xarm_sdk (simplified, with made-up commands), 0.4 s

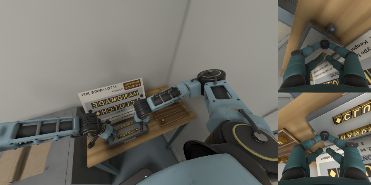R 379 -197 909, 25 -14 -96, 50 87 0, 15, tips 18 -16 130, 19 16 130, -19 12 129, -19 -12 129. L 393 -2 907, 14 -24 -96, 87 49 0, 20, tips 18 18 131, 19 -18 130, -19 -9 128, -19 10 128. Base. Head -28 45. Camera 123 -40 1458, 62 -34 -71, -48 -88 0
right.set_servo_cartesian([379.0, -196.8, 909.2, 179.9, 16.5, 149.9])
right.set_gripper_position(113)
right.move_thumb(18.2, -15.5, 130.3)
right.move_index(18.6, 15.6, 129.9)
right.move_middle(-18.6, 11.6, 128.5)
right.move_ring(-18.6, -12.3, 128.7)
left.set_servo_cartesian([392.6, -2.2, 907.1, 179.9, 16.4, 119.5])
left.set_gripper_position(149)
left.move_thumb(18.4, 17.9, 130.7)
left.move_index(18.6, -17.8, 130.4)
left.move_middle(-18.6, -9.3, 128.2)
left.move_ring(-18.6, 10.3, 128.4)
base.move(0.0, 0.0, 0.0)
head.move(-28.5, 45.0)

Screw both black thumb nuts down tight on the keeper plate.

right.set_servo_cartesian([365.0, -204.4, 907.1, 180.2, 17.1, 88.6])
right.set_gripper_position(115)
right.move_thumb(18.6, -15.2, 130.3)
right.move_index(18.6, 16.6, 129.9)
right.move_middle(-18.6, 15.7, 129.5)
right.move_ring(-18.6, -16.3, 129.7)
left.set_servo_cartesian([377.1, -2.9, 906.0, 179.9, 17.0, 58.4])
left.set_gripper_position(33)
left.move_thumb(18.4, 14.9, 129.8)
left.move_index(18.6, -12.9, 129.3)
left.move_middle(-18.6, -11.4, 129.3)
left.move_ring(-18.6, 12.4, 129.4)
